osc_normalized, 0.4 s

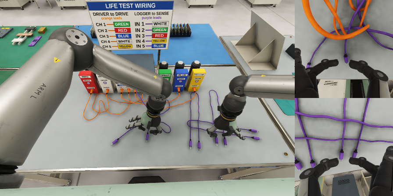R 365 -377 37, -22 -9 -97, -3 -99 10, 23, tips 0 -21 129, 23 102 129, 0 20 130, -23 101 131. L 401 -13 37, -16 17 -97, -32 -94 -11, 24, tips 0 21 129, 23 -102 129, 0 -20 131, -23 -103 129. Base. Head -2 53. Camera 129 -5 693, 60 -2 -80, -3 -100 0

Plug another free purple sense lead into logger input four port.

[-0.006, 0.017, -0.056, 0.000, 0.000, 0.000, 0.62, 0.000, 0.000, 0.000, 0.000, 0.000, 0.000, 0.000, 0.000, 0.000, 0.000, 0.000, 0.000, -0.042, 0.010, -0.029, 0.000, 0.000, 0.000, 0.63, 0.000, 0.000, 0.000, 0.000, 0.000, 0.000, 0.000, 0.000, 0.000, 0.000, 0.000, 0.000, 0.000, 0.000, 0.000, 0.000, 0.000]
